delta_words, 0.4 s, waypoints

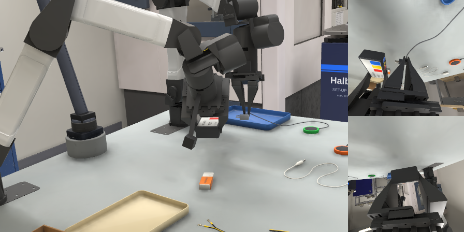R 56 318 1000, 15 70 70, -98 1 20, 52. L 157 309 1088, -6 95 -29, 98 0 -20, 6. Camera 392, -2 27 96, 100 7 0

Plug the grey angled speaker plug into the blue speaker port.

R right 0 close 10 L left 11 down 1 near 1 tipaway 0 close 6
